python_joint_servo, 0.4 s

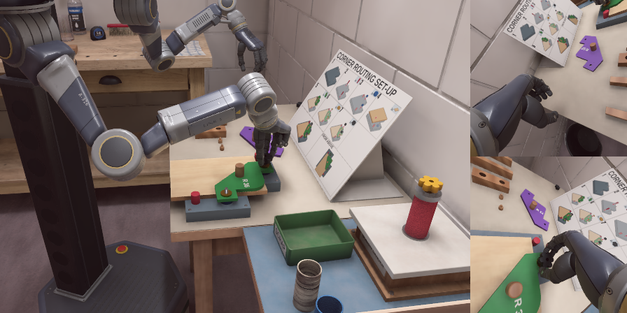R joints 12 52 -53 70 64 -76 -42, 523 33 77, 0 -1 -100, 16 99 -1, 30, tips 16 22 124, 24 68 125, 6 66 125, -10 42 56, -22 42 51. L joints 100 50 -51 94 74 -96 -43, 344 504 152, 0 0 -100, -95 32 -1, 37, tips 15 -21 124, 21 -73 125, 4 -73 125, -13 -73 122, -28 -75 109. Torso joints 572. Base. Camera 707 -834 572, -26 83 -49, 95 30 2
right.servo_j([0.201, 0.909, -0.917, 1.227, 1.122, -1.330, -0.726])
right.gripper.move(0.030)
right.move_thumb(0.016, 0.022, 0.124)
right.move_index(0.024, 0.068, 0.125)
right.move_middle(0.006, 0.066, 0.125)
right.move_ring(-0.010, 0.042, 0.056)
right.move_little(-0.022, 0.042, 0.051)
left.servo_j([1.749, 0.877, -0.895, 1.639, 1.289, -1.675, -0.753])
left.gripper.move(0.037)
left.move_thumb(0.015, -0.021, 0.124)
left.move_index(0.021, -0.073, 0.125)
left.move_middle(0.004, -0.073, 0.125)
left.move_ring(-0.013, -0.073, 0.122)
left.move_little(-0.028, -0.075, 0.109)
torso.move(0.572)
base.move(0.000, 0.000, 0.000)

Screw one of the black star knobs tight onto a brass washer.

right.servo_j([0.213, 0.764, -0.950, 1.480, 0.608, -1.274, 0.049])
right.gripper.move(0.015)
right.move_thumb(0.016, 0.037, 0.121)
right.move_index(0.023, 0.062, 0.124)
right.move_middle(0.006, 0.060, 0.122)
right.move_ring(-0.010, 0.043, 0.055)
right.move_little(-0.021, 0.041, 0.052)
left.servo_j([1.746, 0.878, -0.895, 1.636, 1.288, -1.673, -0.753])
